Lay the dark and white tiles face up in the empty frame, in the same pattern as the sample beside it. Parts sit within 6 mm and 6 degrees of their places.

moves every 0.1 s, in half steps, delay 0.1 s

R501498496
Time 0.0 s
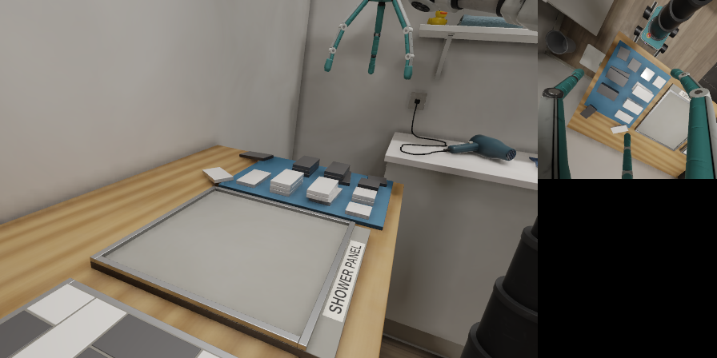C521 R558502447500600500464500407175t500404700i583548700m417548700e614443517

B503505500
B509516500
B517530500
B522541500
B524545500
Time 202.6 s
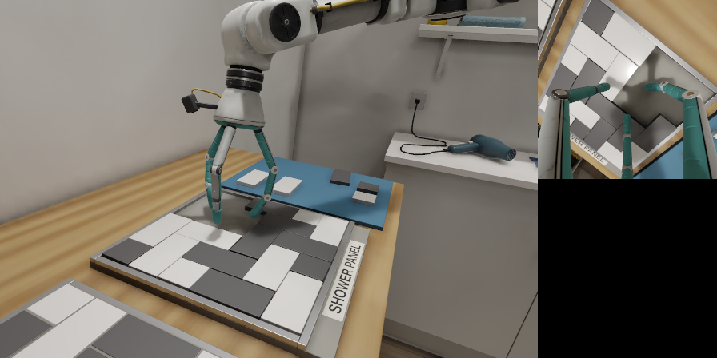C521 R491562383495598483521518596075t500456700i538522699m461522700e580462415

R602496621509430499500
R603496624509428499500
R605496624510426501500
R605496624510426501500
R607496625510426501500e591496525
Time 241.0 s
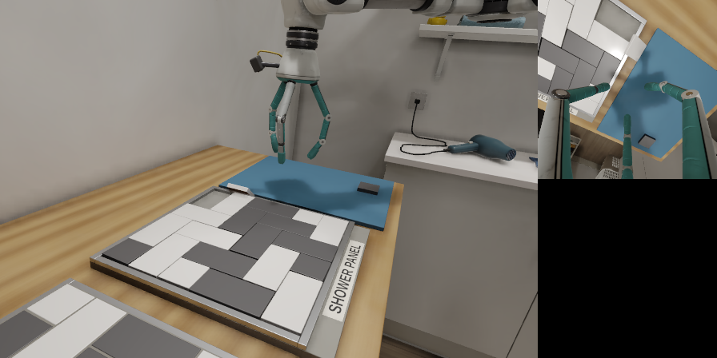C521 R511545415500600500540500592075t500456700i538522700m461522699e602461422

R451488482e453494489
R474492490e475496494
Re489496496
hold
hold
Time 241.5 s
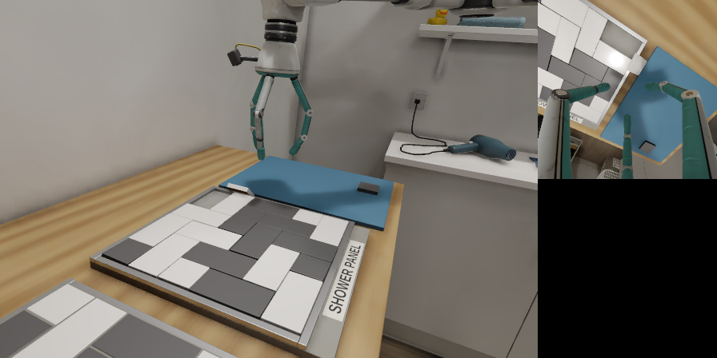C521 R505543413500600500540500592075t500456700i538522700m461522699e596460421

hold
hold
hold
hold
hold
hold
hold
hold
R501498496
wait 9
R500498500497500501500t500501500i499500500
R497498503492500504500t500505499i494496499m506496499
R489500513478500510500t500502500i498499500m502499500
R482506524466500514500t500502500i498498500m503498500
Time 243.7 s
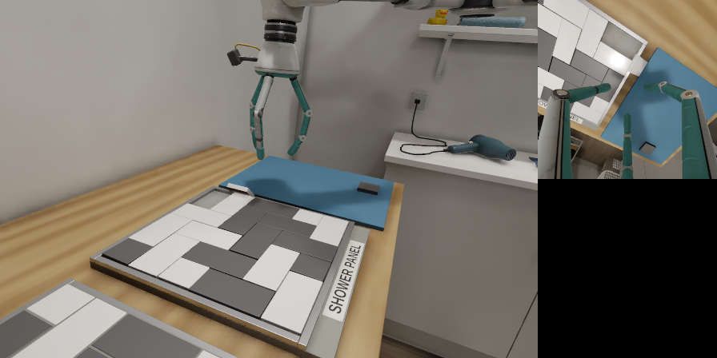C521 R504544413499600496540504591068t500459699i534520699m465520699e597460421

R474522534452500520500i501501501m500500501
R468542542443500526500
R464560545438502528500
R464574545440502529500
R469576538448502525500
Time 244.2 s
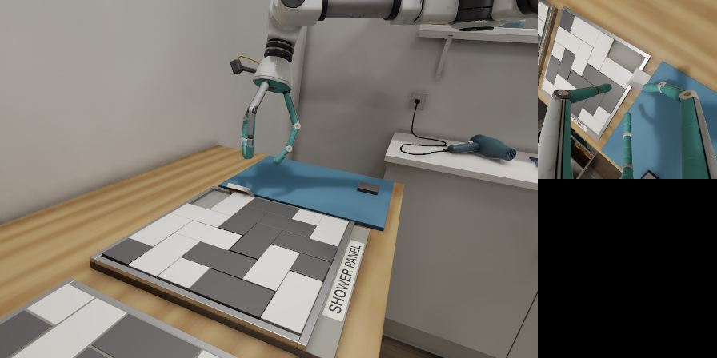C521 R497551419484591461537542583069t500459700i535521700m465520700e596468421

R474570529458502520500
R484552518470500515500
R491534510480500510500
hold
hold
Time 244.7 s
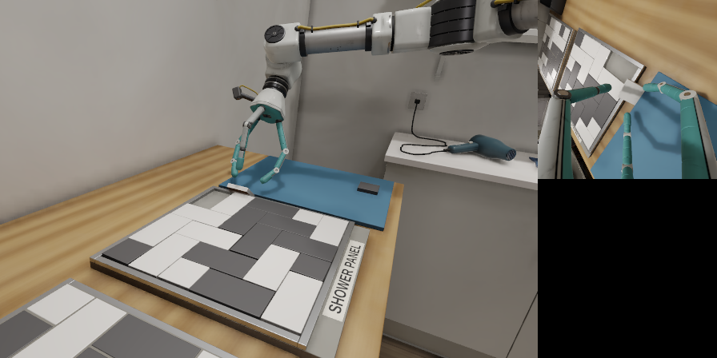C521 R493561422475578443532562572069t500459700i535521700m465520700e587477416

hold
R502498494
hold
hold
hold
hold
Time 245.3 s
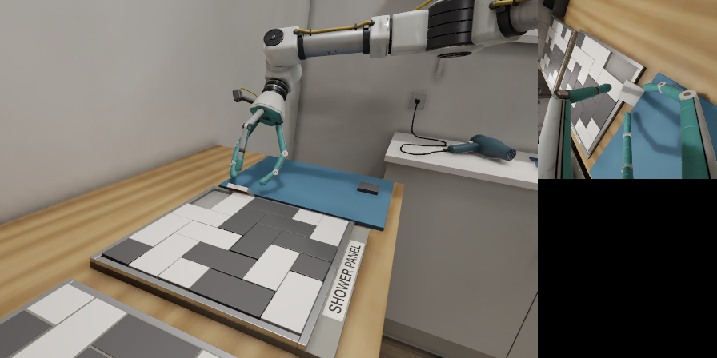C521 R493561422475578443532563571069t500459700i535521700m465520700e586478416

hold
hold
R501494496
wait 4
R501506490
R497514482501500503500e495504496
R495524475
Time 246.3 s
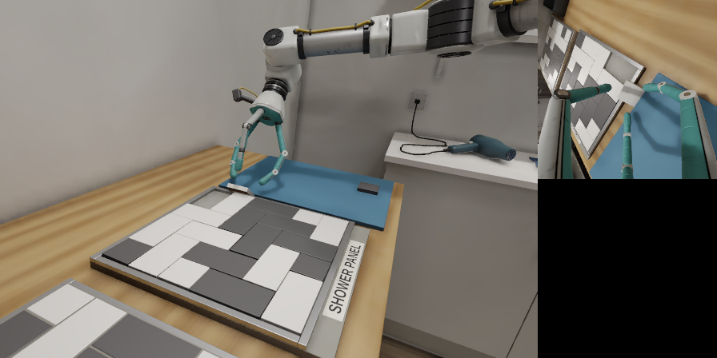C521 R492562421475578443531563571069t500459700i535521700m465520700e586478416

R494526473
R495524475
R495520477
R497512484
R499506489
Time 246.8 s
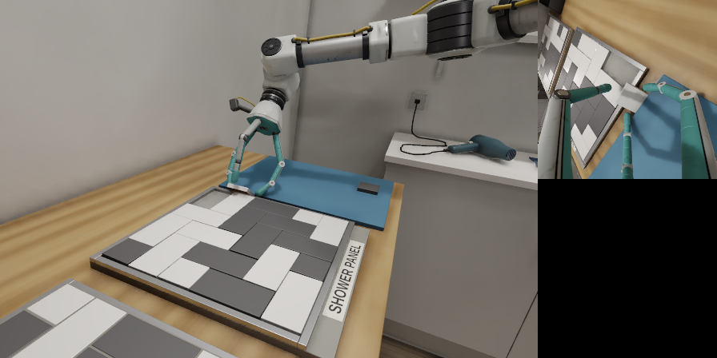C521 R491567418474578443531563572069t500459700i535521700m465520700e586480416

R500502494
hold
Rt500503500i497498500m503499500
Rt500508500i492495500m507496500
Rt500512500i489493500m511494500
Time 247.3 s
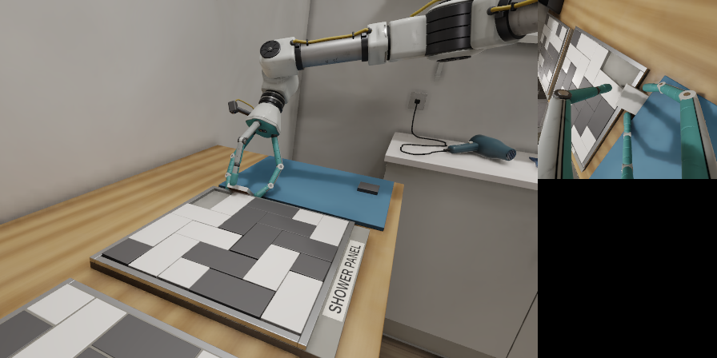C521 R490568417474578443531563572062t500463700i532519700m468519700e586480415

Rt500512500i489493500m511494500
Rt500512500i500500499m500500499
Rt500501499i494499498m505498498
Rt500500499i490497497m509496498
Rt500499499
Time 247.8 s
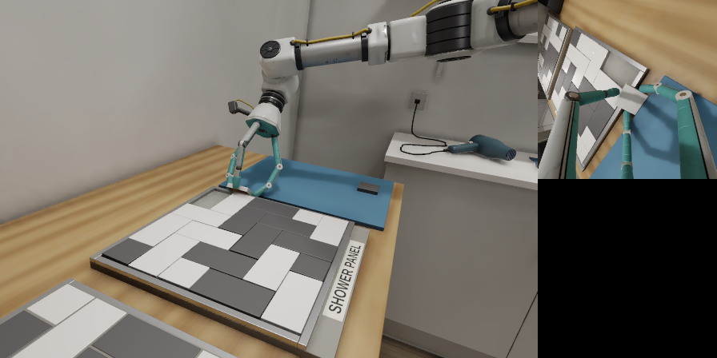C521 R490568417474578443531563572048t500474699i529515700m470515699e586480415

hold
Rm509498498
Rm509498498
hold
hold
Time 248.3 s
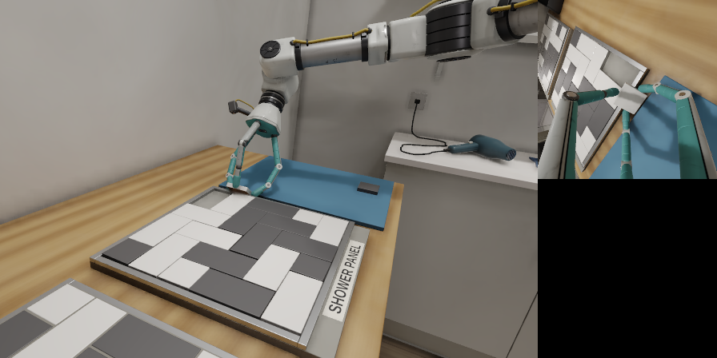C521 R490568417474578443531563572046t500475698i529514700m471514700e586480415

hold
R504492495t500502499i488496497m511497497
R504486495t500503499i487495497m512496497
R503476497
R501468496
R501464496
R501464496
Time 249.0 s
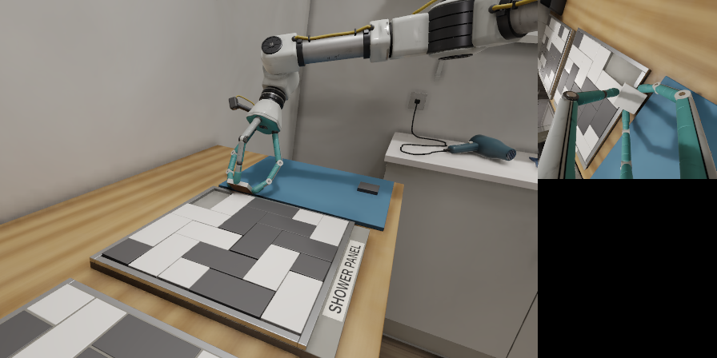C521 R490564417474578443531563572045t500476698i529513699m471513699e587478416

R503468497
R503476497
R503484497m512497498
hold
Ri486497497
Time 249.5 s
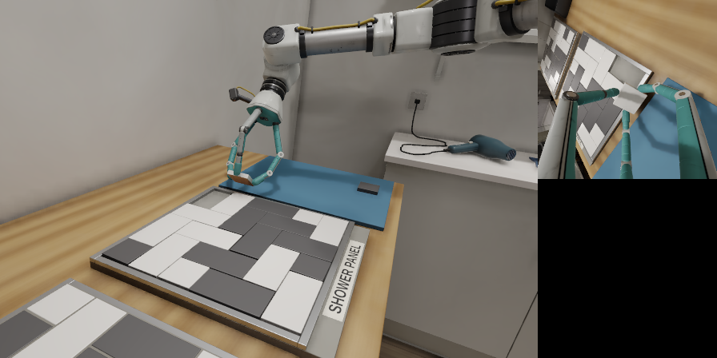C521 R491560417474578443531563572045t500476698i529513699m471513699e588477417

hold
hold
Rm513496497
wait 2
R503496499505500497500m513497497
R504494501514500494500
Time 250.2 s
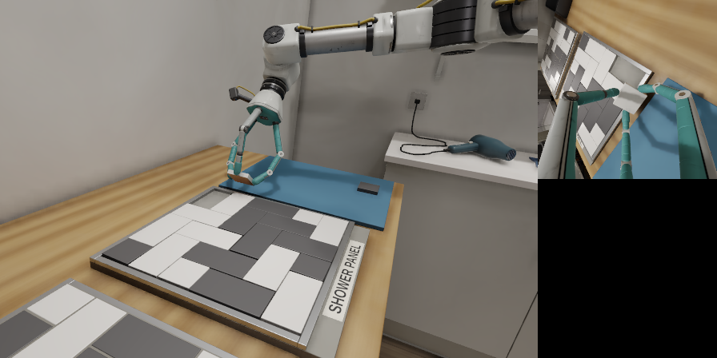C521 R491560417475578443531562572045t500476698i528514699m471513699e588477417

R507492511529500488500
R513492519542500482500
R516496528552500477500e501460503
R518500535559500475500e489462501
R519512538561500473500e482468496
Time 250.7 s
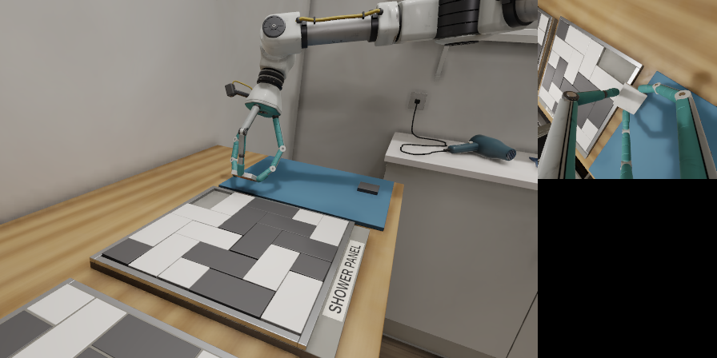C521 R493561423485592465537538585045t500476698i528513699m471513699e589471418

R518522535560500475500e479482493
R514528528553500479500e476488490
R510528520543500484500e474498490
R505524510529500488500
R505522504
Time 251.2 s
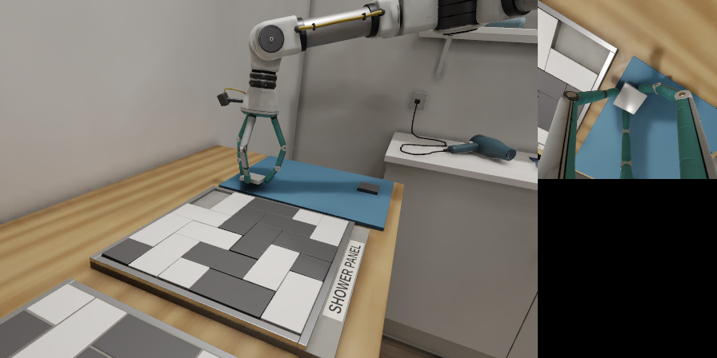C521 R497567431498600497540504592045t500476698i528513699m471513699e585468417

R504516501
R503510499t500501500i490497498m510498498
Ri497499500m503499500
Rt500499500i501500500m499500500
Rt500499500i501501500m499501500
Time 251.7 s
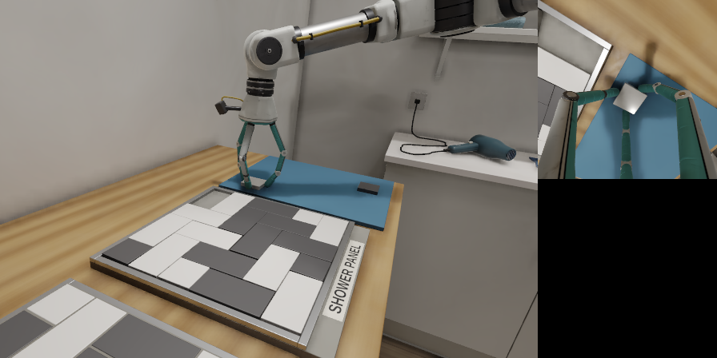C521 R497570432500600500540500592047t500476698i529514700m470513700e584469416

Rt500498500i502501500m499501500
Rt500497500i502502500m498501500
Rt500492500i505504500m496504500
Rt500489501i506506500m495505500
Rt500490501i504505500m497504500
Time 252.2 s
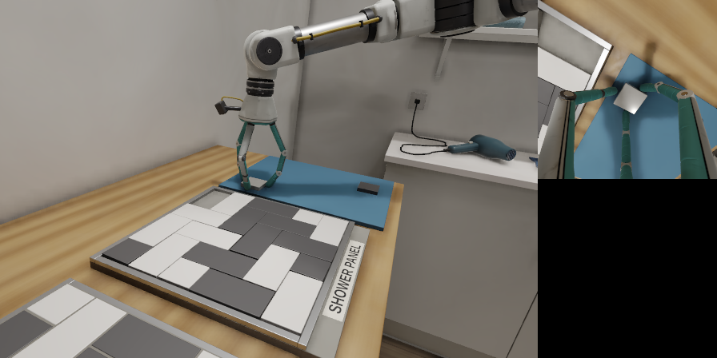C521 R497570432500600500540500592060t500467698i534518700m466517700e584469416

Rm500502500
R503496499
R503496503t500499500i499500500
R506494506
R508494509
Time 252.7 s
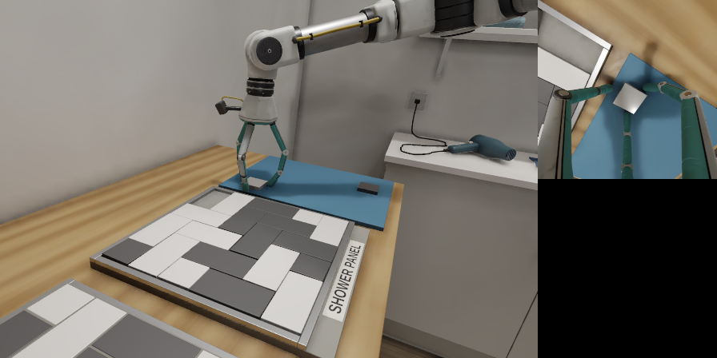C521 R497569432500600500540500592067t500461699i535520700m466519700e584469417

R508496509
hold
hold
hold
hold
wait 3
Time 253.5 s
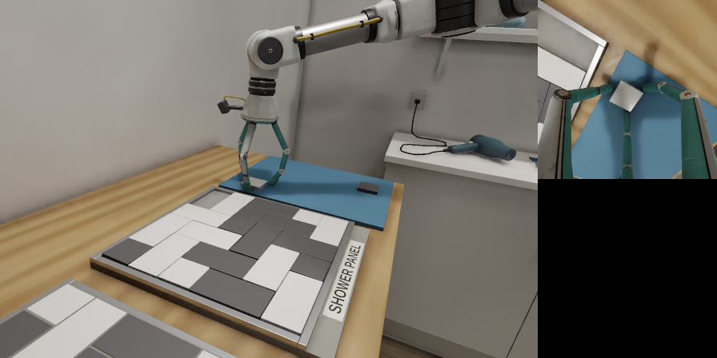C521 R498569434500600500540500592066t500461699i535520700m466519700e585469417

R501498496502502501500
R501500496502504501500t500502500i498499500m503499500
Rt500508500i493496500m508496500
Rt500511500i490494500m510495500
Rt500501500i497498500m503498500
Rt500504499i493496498m508496498
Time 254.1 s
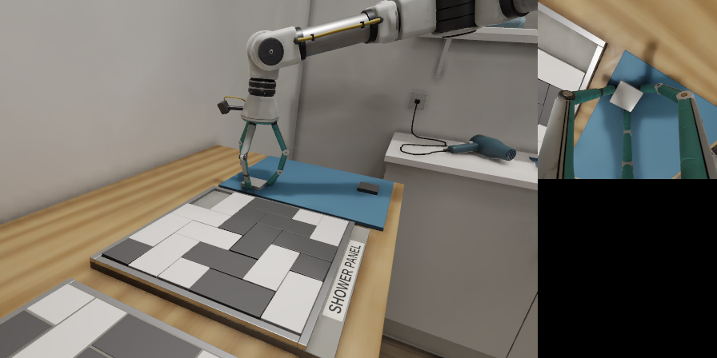C521 R498570434500600501542499591055t500467699i530517700m471517700e585469417

Rt500504499i491496498m509495498
Rt500507499i490495498m510495498
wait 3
R495486488502500501500
R488474479504500499500
R468462456510500495500
R451454432517498493500
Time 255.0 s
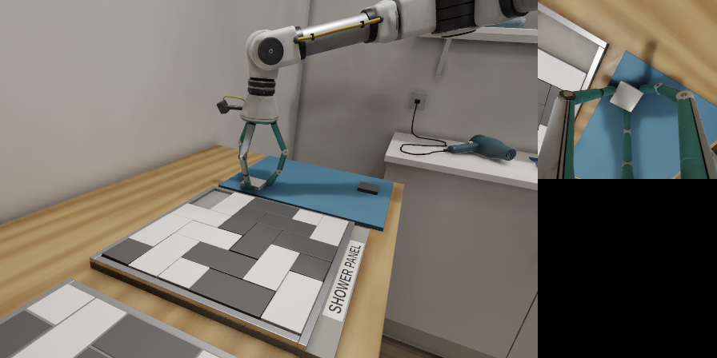C521 R497568432500600502542499591052t500469699i529516699m471516699e584468416

R431460408523498488500e412486455
R422468395527498488500e397488442
R426480403526498490500e396494437
R437486415522498490500e411498438
R456492440517500493500e434500449
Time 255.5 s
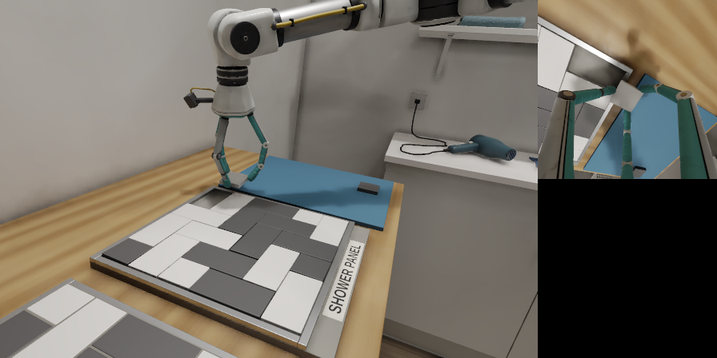C521 R484562417507598516540482590052t500469699i529516699m471516699e567466407

R471494459
R486498477507500498500
hold
hold
Ri490497498m510496498
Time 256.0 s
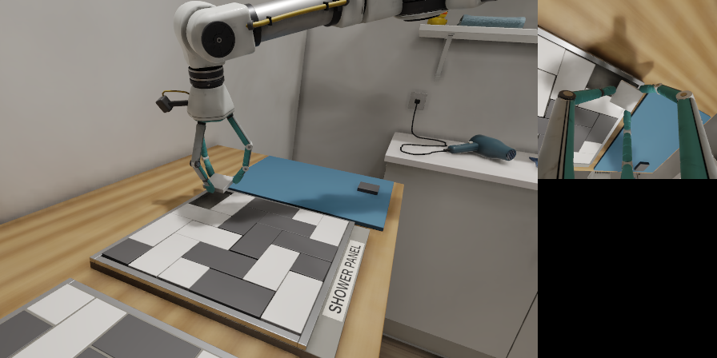C521 R479562411510597522539476589052t500469699i529516699m471516699e561465402

hold
hold
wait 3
R501504498499500502500
R501512498
R501520496
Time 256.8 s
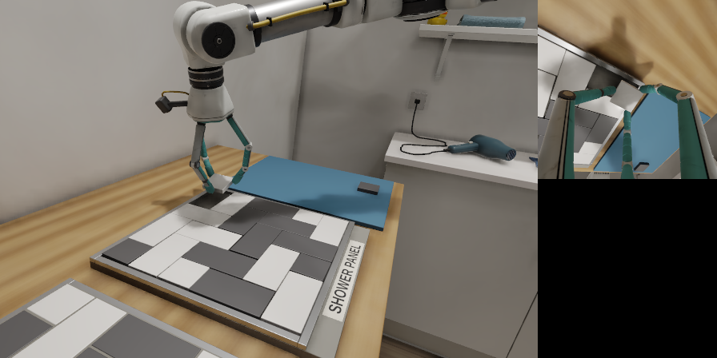C521 R479563411509597522539476589052t500469699i529517699m471516699e561466402

R501522496
R501520496
R503514497
R503508499
R503504499t500504500i493497499m508497499
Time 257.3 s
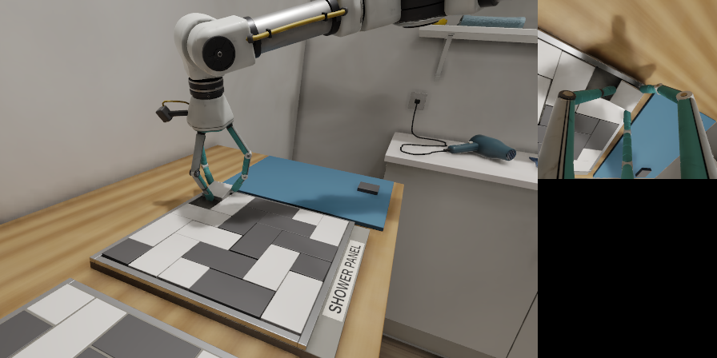C521 R479567411509597522539476589052t500469699i529517699m471516699e561468402

Rt500501500i498499500m503499500
R501500496t500499500i501500500m499500500
Rt500499500i501501500m499500500
Rt500498500i501501500m498501500
Rt500497500i502501500m498501500
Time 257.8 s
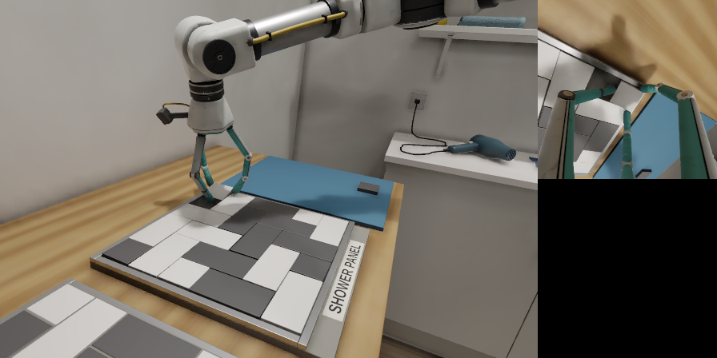C521 R479567411509597522539476589055t500468699i531518700m470517700e561468402

Rt500496500i503502500m497502500
Rt500496500i502501500
Rt500496500
Rt500496500
hold
Rt500497500
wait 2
R501488496t500495501i501501500m499501500
R504478499t500494501
R516466503
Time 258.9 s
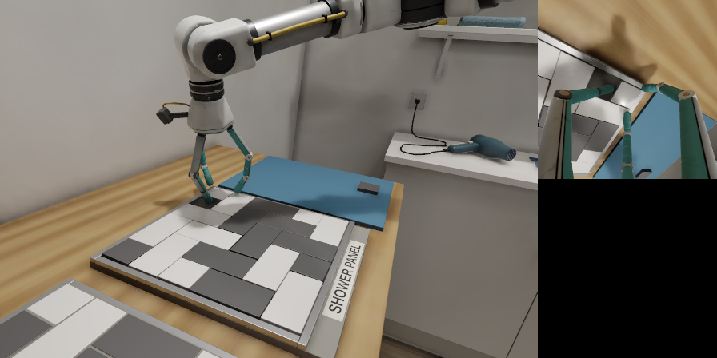C521 R479567411509597522539476589065t500460699i533519700m467519700e561468402

R535462509497500501500t500501500
R565466521495500503500
R595476531493500502500e592480565
R623486542491500503500t500501500e623484575
R641492545491500503500e642484575
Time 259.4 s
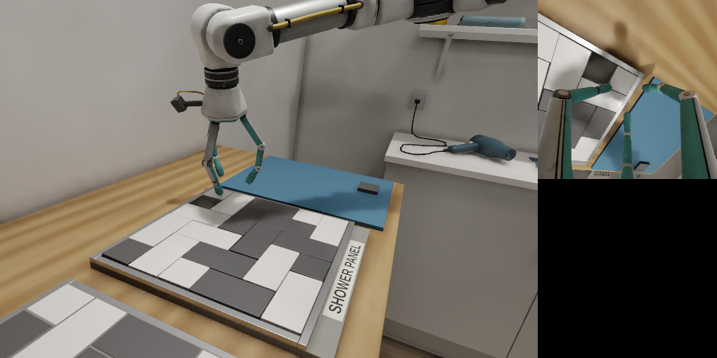C521 R489561414508598520539479590066t500460699i534520700m466519700e574464412

R652494549489500503500
R656496550489500503500
R656496550489502503500
R656496550488502505500
R656496550488502505500
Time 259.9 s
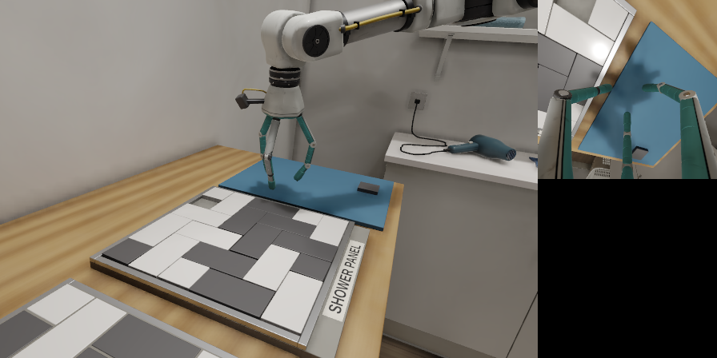C521 R517561424505599513540486591066t500460700i534520700m466519700e605463423

R656496550488500505500
R656498550489500503500
R656500550489500503500
R650504548491500503500
R641508545491500503500
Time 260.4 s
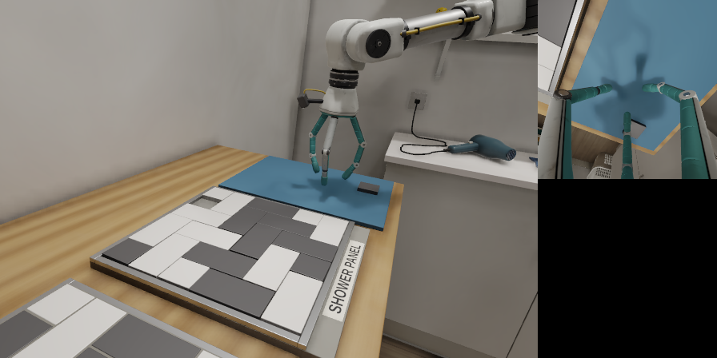C521 R547561433502600505540494591066t500460700i534520700m466519700e638464423

R622510539493500502500
R600510530493500502500
R571506521
R546504513
R525502506
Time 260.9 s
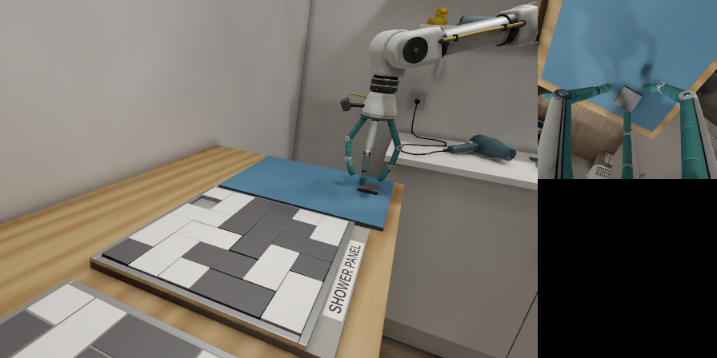C521 R568563440500600500540500591066t500460700i534520700m466519700e655464419

hold
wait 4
R501496496
hold
hold
R501506496
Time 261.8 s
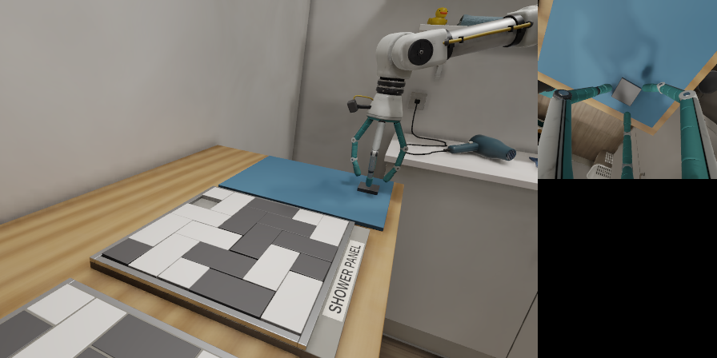C521 R570564441500600500540500591066t500460700i534520700m466519700e656464419

R501516496
R501524496
R501528496
R501522496499502502500
R501516496
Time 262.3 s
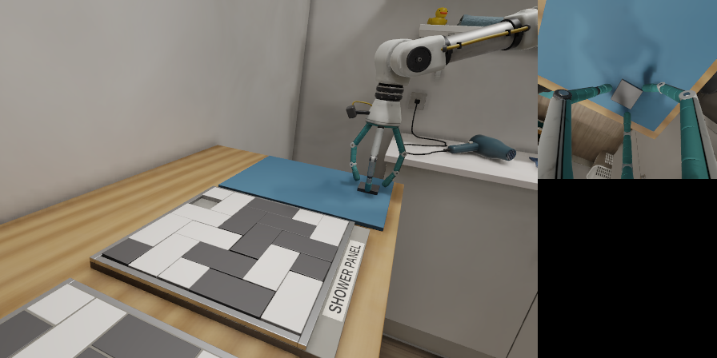C521 R570568440500600500541500591066t500460700i534520700m466519700e654464419

R501508498
R501502498500500500500
hold
R501498496t500503500i498498500m503499500
Rt500508500i493496500m507496500
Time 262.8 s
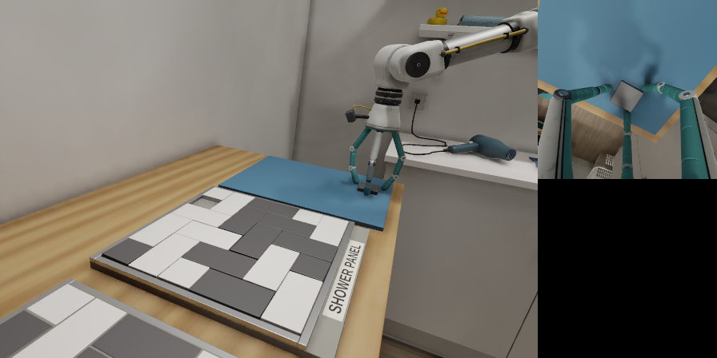C521 R570570441500600500541500591065t500461700i534519700m467519700e654464419

Rt500502500i499499500m501499500
Rt500505499i493496499m507496499
Rt500506499i491495498m509495498
Rt500507499i490495498m510495498
Rt500506499i490496498m510495498
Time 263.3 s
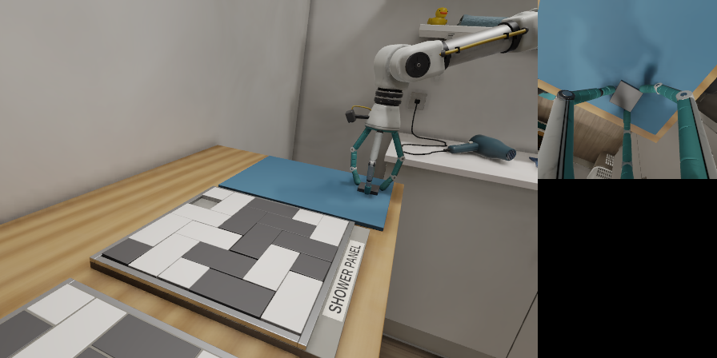C521 R570570440500600500541500591052t500468699i529516699m471516699e654464419

hold
hold
Ri490495498
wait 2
R492486493
R479474487
R447462475
R416458460
R383464446e402496525
R359472436e376492527
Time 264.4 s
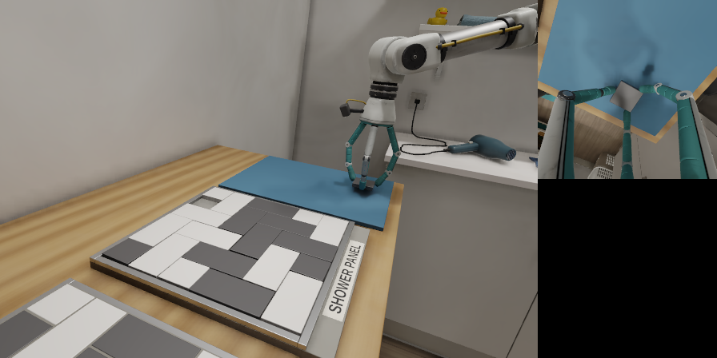C521 R562565437500600500541500591052t500468699i529516699m471516699e646464422

R344480429e352490522
R337488426
R335492424i490496498m510497498
R335494424
R335496424
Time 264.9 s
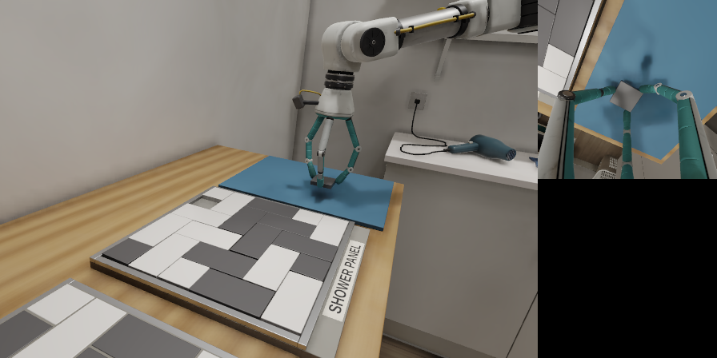C521 R531562425500600500541500591052t500468699i529516699m471516699e616463424

R333496423e331502469
R333498423e333500457
R335498424501498503500
R341498426
R353502429
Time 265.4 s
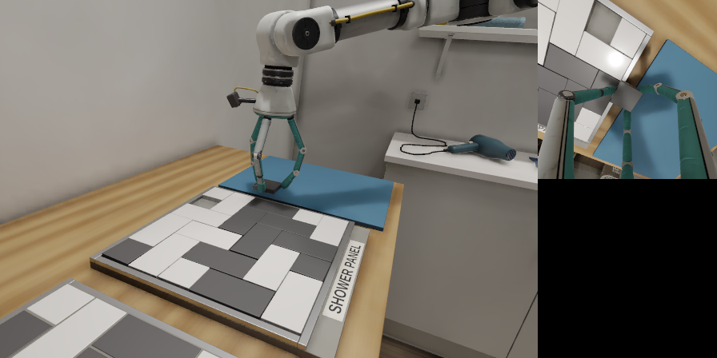C521 R499562411500600500541500591052t500468699i529516699m471516699e584463417

R371502437
R395504447
R426502463
R453500476
R477498486
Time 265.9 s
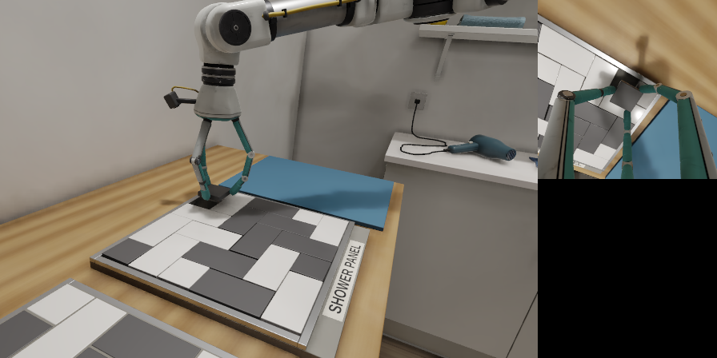C521 R476563401500600500540500592052t500468699i529516699m471516699e565466406

hold
hold
Ri489497498m510496498
hold
hold
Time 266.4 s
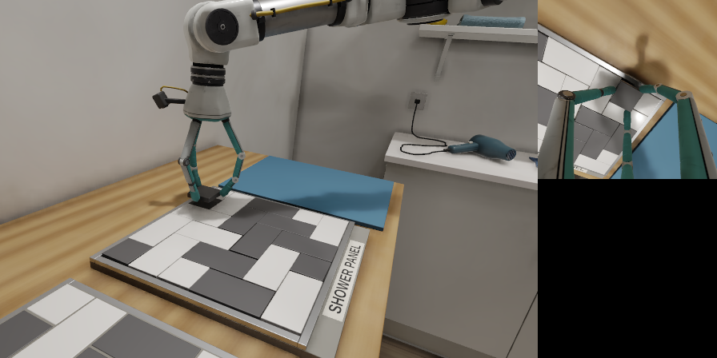C521 R474564400500600500540500592052t500469699i529516699m471516699e564466405

hold
R501502498
R501508498499500497500
R501512498
R501512498e490504491
R501510496
R503506497t500503500i493497499m508498499
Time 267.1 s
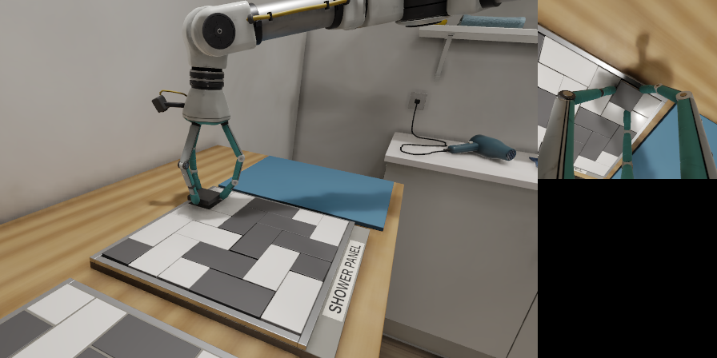C521 R474566401501600499540500592052t500469699i529516699m471516699e563467404

Rt500501500i497499500m503499500
Rt500499500i501500500m499500500
Rt500499500i501501500m499500500
Rt500498500i501501500m498501500
Rt500497500i502501500m498502500
